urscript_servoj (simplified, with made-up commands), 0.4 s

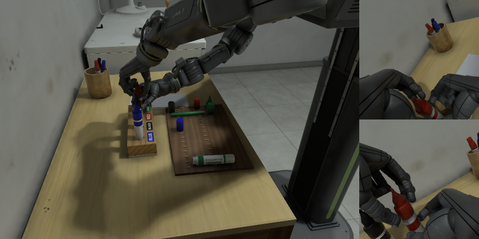R joints 19 16 -49 87 -35 -26 141, 571 19 828, 47 82 -33, 87 -50 1, 6, tips 13 26 104, 13 52 106, 6 38 52, -9 36 47, -19 35 43. L joints 86 26 -110 91 54 -40 60, 568 20 872, -4 -6 -100, -89 45 1, 27, tips 12 -20 104, 20 -59 105, 5 -59 105, -8 -34 54, -18 -33 49. Torso joints 732. Base. Camera 555 682 1195, -13 -83 -54, -99 16 -1
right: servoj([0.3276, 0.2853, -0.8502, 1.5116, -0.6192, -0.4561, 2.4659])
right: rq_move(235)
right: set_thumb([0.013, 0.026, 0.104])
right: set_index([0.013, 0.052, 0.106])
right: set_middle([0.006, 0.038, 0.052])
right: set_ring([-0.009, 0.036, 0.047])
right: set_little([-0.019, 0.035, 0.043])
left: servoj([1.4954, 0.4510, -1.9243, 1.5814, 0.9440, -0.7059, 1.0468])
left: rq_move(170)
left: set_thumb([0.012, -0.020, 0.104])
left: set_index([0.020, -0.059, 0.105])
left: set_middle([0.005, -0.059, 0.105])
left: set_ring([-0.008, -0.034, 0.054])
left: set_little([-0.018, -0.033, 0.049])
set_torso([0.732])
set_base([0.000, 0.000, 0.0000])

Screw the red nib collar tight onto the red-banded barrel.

right: servoj([0.3223, 0.2810, -0.8453, 1.5022, -0.6315, -0.4465, 2.4719])
right: rq_move(255)
right: set_thumb([0.015, 0.044, 0.098])
right: set_index([0.016, 0.032, 0.098])
right: set_middle([0.005, 0.038, 0.053])
right: set_little([-0.018, 0.035, 0.043])
left: servoj([1.3934, 0.4111, -1.8078, 1.6284, 0.6888, -1.0802, 1.6839])
left: rq_move(169)
left: set_thumb([0.013, -0.019, 0.104])
left: set_ring([-0.008, -0.034, 0.055])
left: set_little([-0.017, -0.033, 0.050])
set_torso([0.735])
set_base([0.000, 0.000, -0.0002])
